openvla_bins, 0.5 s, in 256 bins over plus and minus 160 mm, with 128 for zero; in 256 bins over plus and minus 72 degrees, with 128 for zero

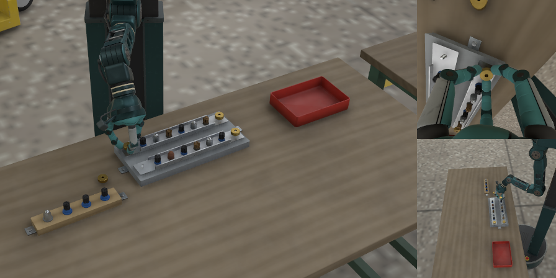R -216 15 1860, -4 78 63, -42 -58 70, 22, tips 0 -19 152, 16 9 153, -17 10 152. Base. Camera 1229, 4 -78 -63

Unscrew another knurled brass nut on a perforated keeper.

128 128 128 132 51 65 7 128 134 125 121 124 123 135 124 124 128 128 128
